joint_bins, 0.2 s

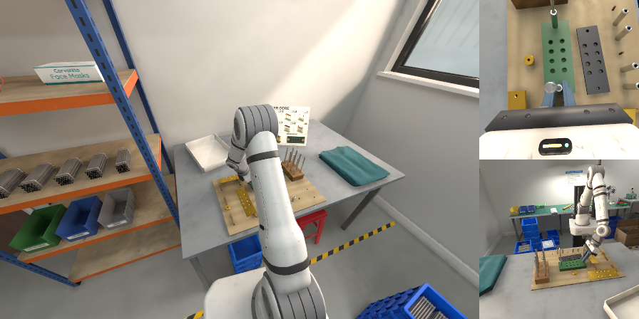R joints -3 40 108 -50 41 -53, 590 -83 881, 7 -50 -87, -99 -13 0, 13. Torso joints 518. Base. Camera 7 132 1559, 75 -17 -64, -22 -98 0

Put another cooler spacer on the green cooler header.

128 128 128 128 128 128 65 128 128 128 128
